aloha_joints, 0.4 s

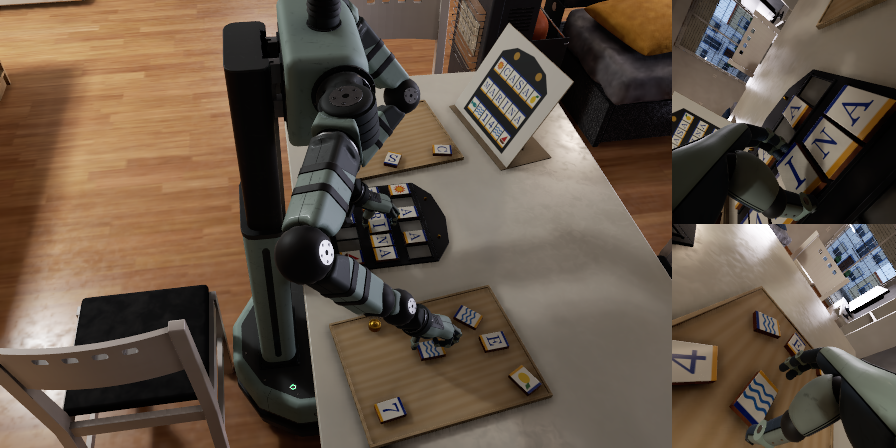R joints 99 115 21 115 -4 11 -118, 230 -420 50, 0 0 -100, 100 8 0, 67, tips 13 0 105, 20 79 105, 5 79 105, -8 34 55. L joints 46 -9 37 104 -37 113 -74, 186 -41 28, 8 10 -99, -100 -2 -8, 51, tips 13 -6 105, 20 -69 105, 6 -70 105, -8 -36 47. Torso joints 823. Base. Camera -74 -1090 1170, 9 68 -73, 99 -13 0
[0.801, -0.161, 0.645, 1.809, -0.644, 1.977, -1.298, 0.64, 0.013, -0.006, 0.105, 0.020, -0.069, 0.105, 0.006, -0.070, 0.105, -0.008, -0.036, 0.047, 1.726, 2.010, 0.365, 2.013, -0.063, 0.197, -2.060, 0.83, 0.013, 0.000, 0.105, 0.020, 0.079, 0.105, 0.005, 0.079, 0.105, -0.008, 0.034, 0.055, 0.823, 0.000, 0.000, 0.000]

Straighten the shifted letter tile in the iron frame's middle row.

[0.791, -0.146, 0.652, 1.806, -0.653, 1.942, -1.301, 0.45, 0.014, -0.020, 0.104, 0.019, -0.062, 0.104, 0.005, -0.063, 0.104, -0.008, -0.035, 0.048, 1.726, 2.010, 0.365, 2.013, -0.063, 0.197, -2.060, 0.83, 0.013, 0.000, 0.105, 0.020, 0.080, 0.105, 0.005, 0.079, 0.105, -0.008, 0.034, 0.055, 0.823, 0.000, 0.000, 0.000]
